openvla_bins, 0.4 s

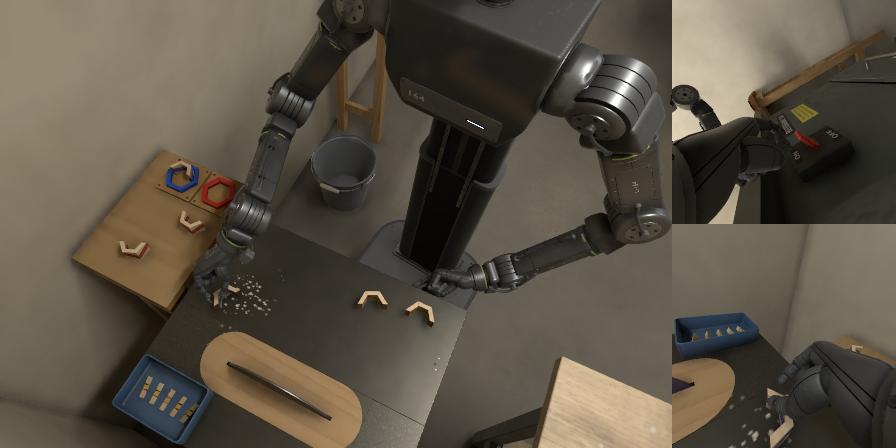R -258 148 981, 3 86 51, -99 8 -7, 8, tips 12 25 104, 13 54 106, 5 37 62, -9 34 56, -18 33 50. L 218 186 1103, -66 75 -10, 72 59 -35, 0, tips 28 -65 79, 24 -92 102, 4 -33 53, -8 -31 49, -19 -31 46. Base. Camera 1878, -2 -49 -87

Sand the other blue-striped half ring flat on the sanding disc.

132 115 127 126 87 51 25 128 128 128 128 128 128 128 128 128 128 128 128 128 128 128 128 128 128 128 128 128 0 128 128 128 128 128 128 128 128 128 128 128 128 128 128 128 128 128 128
